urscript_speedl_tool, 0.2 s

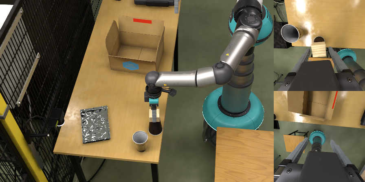R 96 1241 1536, 0 100 0, 16 0 99, 80. L -36 1474 1077, -3 100 -1, 3 1 100, 66. Camera 1603, -6 77 63, 100 8 0

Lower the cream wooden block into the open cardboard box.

speedl(in_tool([0.000, 0.000, 0.000, 0.00, 0.00, 0.00]), a=5) # right
rq_move(0) # right
speedl(in_tool([-0.003, -0.005, 0.024, 0.00, 0.00, 0.00]), a=5) # left
rq_move(45) # left
